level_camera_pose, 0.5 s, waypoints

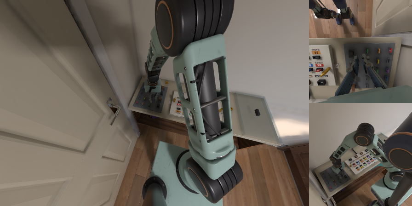R -9 617 420, 0 100 0, -100 0 2, 14. Base. Camera 702, 0 84 54, 100 0 0
R498654355500600500400500502014 B500500500

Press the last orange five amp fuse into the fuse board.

R478658357500600500403500526014
